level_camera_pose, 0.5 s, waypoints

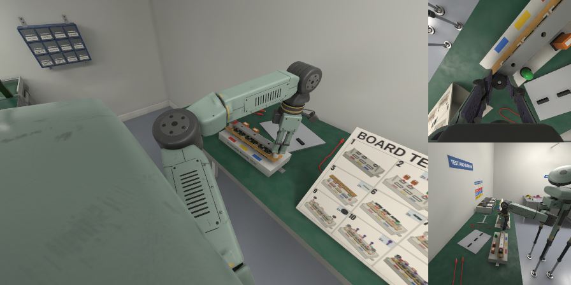R 236 415 459, 0 100 0, 17 0 99, 28. Base. Head 52 41. Camera 536, 0 66 75, 100 0 0
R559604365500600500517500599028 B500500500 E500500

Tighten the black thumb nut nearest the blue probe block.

R560604364501600499596500528000
